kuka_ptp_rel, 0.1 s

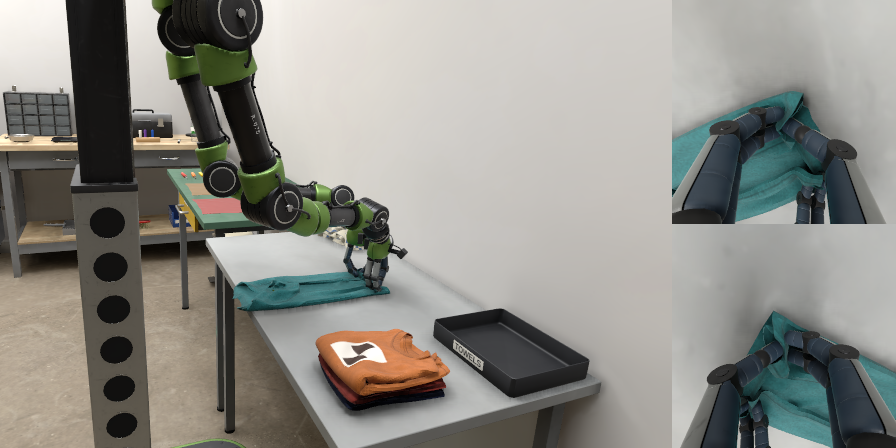R joints -23 14 69 11 -44 162, 569 4 821, 1 0 -100, -81 -58 -1, 1, tips 0 -9 143, 12 9 145, -12 9 145. L joints -9 8 77 20 -49 149, 568 115 821, 1 0 -100, 85 -53 1, 0, tips 0 5 143, 12 -8 145, -12 -9 145. Torso joints 733. Base. Camera -106 -1180 1372, 40 88 -27, 92 -40 5

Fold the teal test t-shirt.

R: PTP_REL {A1 0.23, A2 -0.86, A3 2.25, A4 0.66, A5 -0.66, A6 -0.48}
R: GRIP(0.0)
L: PTP_REL {A1 0.27, A2 -0.69, A3 2.12, A4 0.55, A5 -0.81, A6 -0.32}
